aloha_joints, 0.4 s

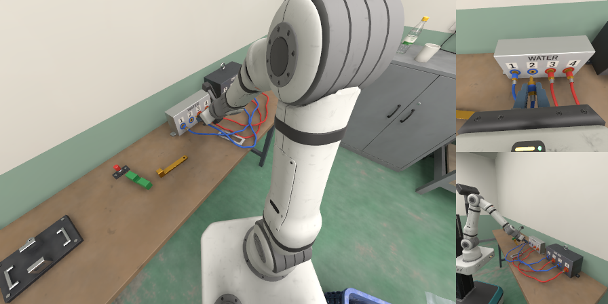R joints -10 11 126 -90 -26 -117, 564 185 96, 53 53 -66, 72 -69 2, 17. Torso joints 386. Base. Camera -2 140 561, 61 -8 -79, -13 -99 0
[-0.171, 0.196, 2.204, -1.570, -0.449, -2.045, 0.15, 0.386, 0.000, 0.000, 0.000]

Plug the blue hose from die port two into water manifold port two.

[-0.200, 0.278, 2.195, -1.381, -0.420, -2.193, 0.00, 0.386, 0.000, 0.000, 0.000]
